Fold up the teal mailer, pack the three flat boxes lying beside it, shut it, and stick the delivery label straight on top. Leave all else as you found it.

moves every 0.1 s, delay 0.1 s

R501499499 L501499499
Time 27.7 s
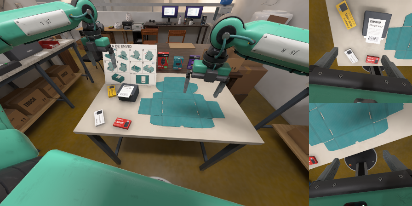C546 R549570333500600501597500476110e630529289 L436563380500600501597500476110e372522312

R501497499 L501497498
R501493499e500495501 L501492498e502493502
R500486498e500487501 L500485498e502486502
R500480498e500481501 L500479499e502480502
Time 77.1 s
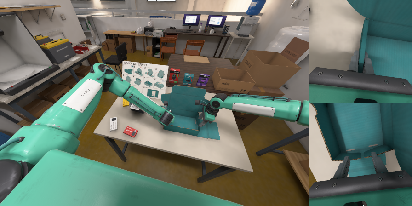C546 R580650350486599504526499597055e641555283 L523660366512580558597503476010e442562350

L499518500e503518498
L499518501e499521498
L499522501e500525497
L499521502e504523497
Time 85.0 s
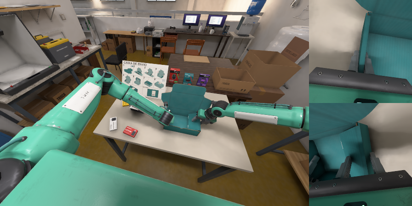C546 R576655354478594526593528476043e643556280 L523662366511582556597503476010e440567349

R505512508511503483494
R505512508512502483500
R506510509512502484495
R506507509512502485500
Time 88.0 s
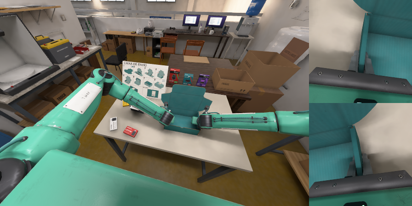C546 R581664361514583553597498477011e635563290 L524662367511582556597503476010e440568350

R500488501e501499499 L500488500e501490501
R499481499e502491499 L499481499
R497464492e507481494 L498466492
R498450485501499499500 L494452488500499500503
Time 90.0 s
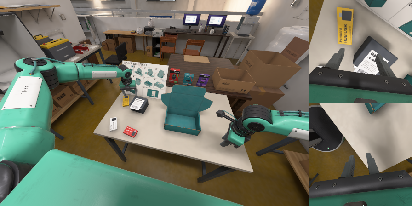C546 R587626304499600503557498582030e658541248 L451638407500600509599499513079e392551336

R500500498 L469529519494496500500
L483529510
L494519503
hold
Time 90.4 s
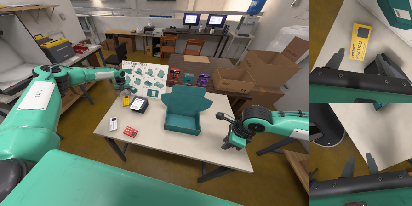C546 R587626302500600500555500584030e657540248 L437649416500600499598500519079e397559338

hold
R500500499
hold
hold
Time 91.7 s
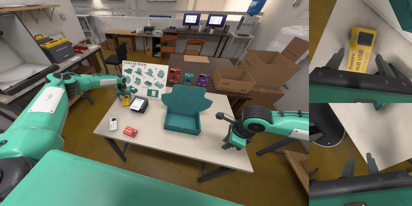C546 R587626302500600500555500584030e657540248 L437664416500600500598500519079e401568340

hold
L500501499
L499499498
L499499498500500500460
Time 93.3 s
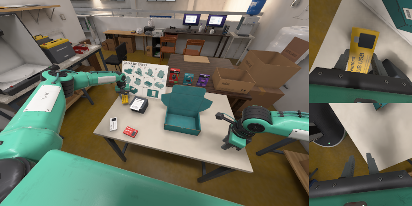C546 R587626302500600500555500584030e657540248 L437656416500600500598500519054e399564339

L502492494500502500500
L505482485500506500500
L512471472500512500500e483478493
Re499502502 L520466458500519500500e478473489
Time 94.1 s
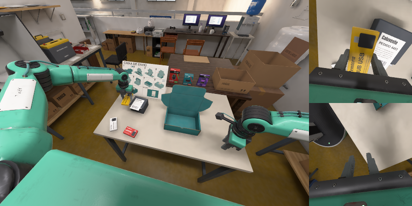C546 R587626302500600500555500584030e658541249 L451638393500600501598501479054e387551333

L553479454499528500500e516490509
L557484458499529500500e527492515
L561489462499530500500e536494519
L562494467499532500500e543498521
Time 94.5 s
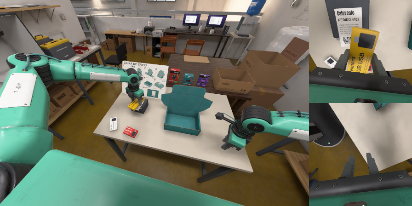C546 R587626302500600500555500584030e657540249 L473630374500600500581501442054e392545335

L564498472499533499500e548500521
L567503475500533499500e556504521
L569507479500531499500e561507519
L569511482500530499500e566511516
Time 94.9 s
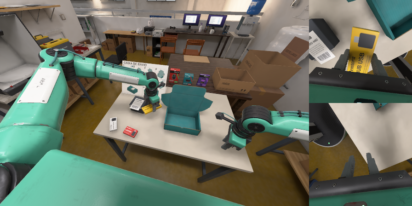C546 R587626302500600500555500584030e657541248 L500630363499600500545500411054e411545344

L569513486500528499500e565514511
Re499497502 L569515489500526499500e567518507
L566516491500525499500e565519502
L563516493501525499500
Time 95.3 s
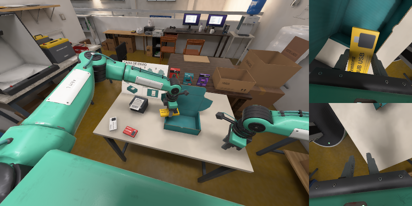C546 R587626302500600500555500584030e657540248 L529636358499600499507499400054e438550349

L552518495501521499500
L538519496501514499500
L521515498501506499500
L507507499
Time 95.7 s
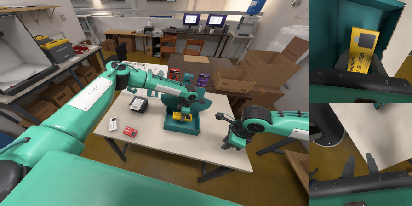C546 R587626302500600500555500584030e656540249 L550644355500600500480499402054e460558347

hold
hold
L498499500500500500500
hold
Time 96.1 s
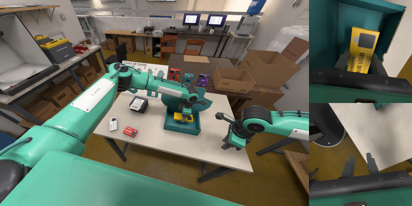C546 R587626302500600500555500584030e657540249 L551645356500600500480500402054e463560347

hold
hold
hold
L497499499
hold
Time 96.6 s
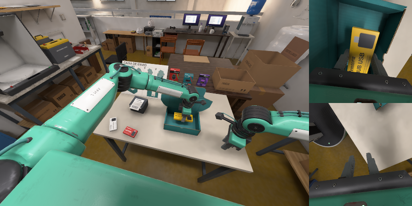C546 R587626302500600500555500584030e657540249 L550645356500600500480500402054e462560347

hold
hold
L498510499
L498521498e505511498
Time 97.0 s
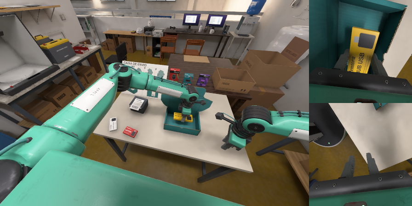C546 R587626302500600500555500584030e657540249 L550646356500600500480500402054e462560347

L498530498
L499530499
L498528498
L498521498
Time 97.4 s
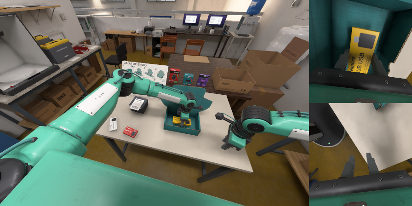C546 R587626302500600500555500584030e657540249 L550658356500600500480500402054e464566346

L498514499
L499509499
L499506499
L499505499500501500517
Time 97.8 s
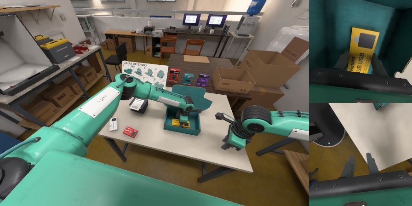C546 R587626302500600500555500584030e657540249 L550665355500600500480500402054e465572345

hold
L499500499500500500500
hold
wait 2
L499485499e500489502
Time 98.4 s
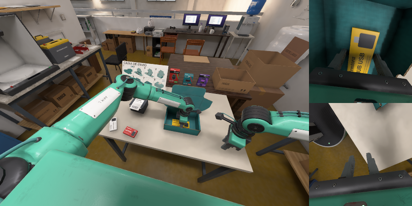C546 R587626302500600500555500584030e657540249 L550666355500600500480500402071e465572345

L499469500e498479504
L497452501e491470505
L492446499500498500500
L475457499500489500500
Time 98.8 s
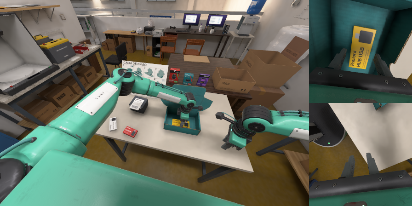C546 R587626302500600500555500584030e656540249 L550654355500600500480500402071e463564346

L456476499500479500500
Re500500500 L440490500500473500500e446486506
L432497500499470500500e442489503
Re500502500 L430500499499468500500e438491500
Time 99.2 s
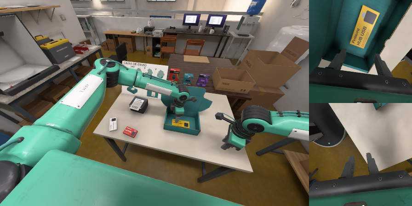C546 R587626302500600500555500584030e656539249 L534642355500600501505501400071e447555349

L430501499500467500500e438492494
Re500503501 L430502498500468501500
L430499499499468501500e437496486
L429500499499468501500e435501481
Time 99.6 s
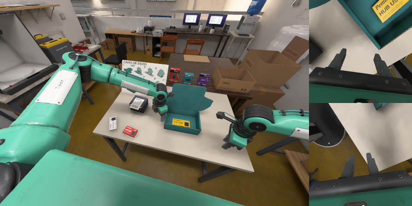C546 R587626302500600500555500584030e657539249 L502642355500600501554500416071e414549345

L429503498499468501500e438502477
L431499499500469500500e440499472
L431499499500469500503e443500468
L431501498500469501500e444501464
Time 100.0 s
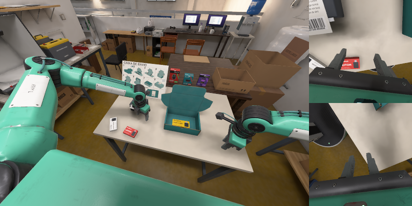C546 R587626302500600500555500584030e657540248 L477643355501600500583500444071e394550337

L431499499500469501500e447501460
L431500499500469501500e451503457
L433501499500468501500
L440501499500469501500
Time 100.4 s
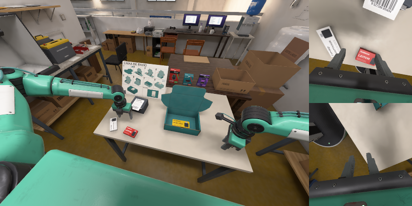C546 R587627302500600500555500584030e657540249 L448644355500600500599500486074e370551320

L449504499500472501500
L464514499500483500500
L479523499500494500500
L492518499
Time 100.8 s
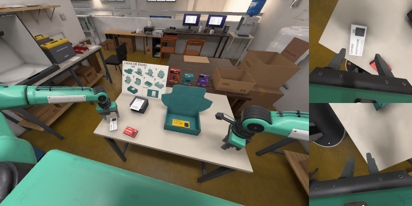C546 R588626302500600500555500584030e658540249 L427646356500600500597500524074e358554305

L498507499
hold
hold
hold
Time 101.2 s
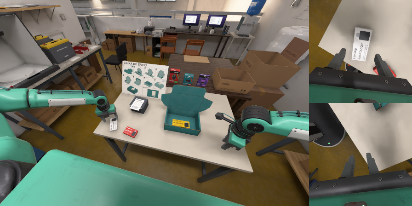C546 R587626302500600500555500584030e657540249 L425652355500600500597500525074e358556304

hold
L502499500
hold
L502499499
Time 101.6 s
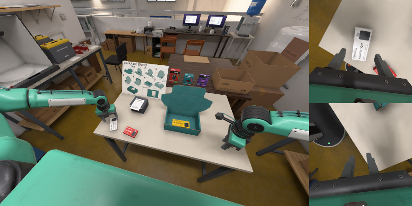C546 R587626302500600500555500584030e657540249 L425651355500600500597500524074e358556304

hold
hold
hold
L500513498500499500500
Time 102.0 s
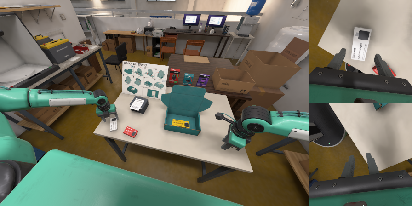C546 R587626302500600500555500584030e657540249 L425651355500600500597500524074e358556305

L501526498500498501500
L500530498
L500525499
L500519499
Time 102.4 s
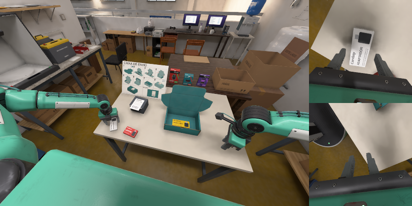C546 R587626302500600500555500584030e657540249 L425663355499600499597501526074e361559309

L500513499
L500506499
hold
hold
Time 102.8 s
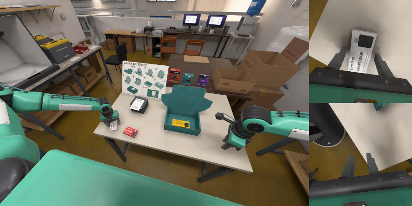C546 R587626302500600500555500584030e657540249 L425666355499600500597501526074e362560310

L500499499500500499460
L500499499500500499460
L500499499500500500460
L500499499501500500490
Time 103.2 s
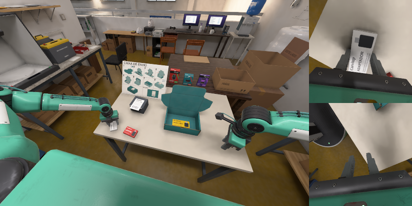C546 R587626302500600500555500584030e657540249 L425666355500600500597500526049e362560310

L500497499501500500490
L500489499500500500490
L500481499
L500476499
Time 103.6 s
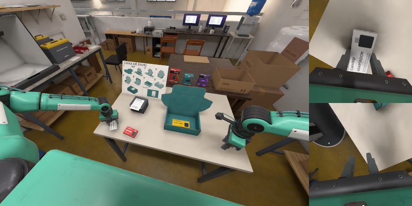C546 R587626302500600500555500584030e657540249 L425662355500600500597500526048e361559308

L500477498
L501484499
hold
hold
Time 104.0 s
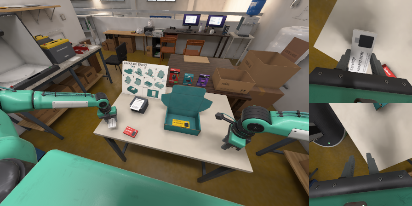C546 R587626302500600500555500584030e657540249 L425656355500600500597500526048e359558306

hold
L509494495500504500500
L520488491500509500500
L538487484500516500500
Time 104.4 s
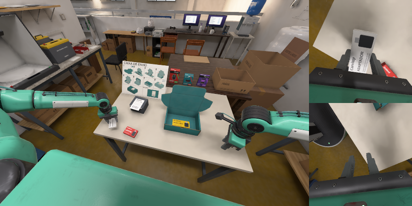C546 R587626302500600500555500584030e658540249 L428655354500600500597500522048e359558306

L553491478500522500500e524498531
L563493475500526500500e535498540
L565493475500528500500e540499542
L566493475500530499500e546498543
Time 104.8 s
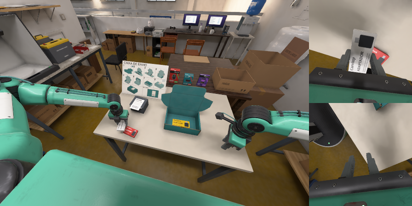C546 R587626302500600500555500584030e657540249 L450651346499600500599501490048e368556317

L566493477500531499500
L565492482500532499500
L564493485499532500500
L561494489500532500500e562499531
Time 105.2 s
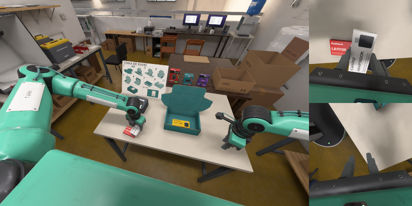C546 R587626302500600500555500584030e657540249 L477648337500600500585500447048e389556335

L560494492500532499500e563497525
L561493497500531499500e562497521
L562493501500530499500e561499516
L564493506500528499500e563500511
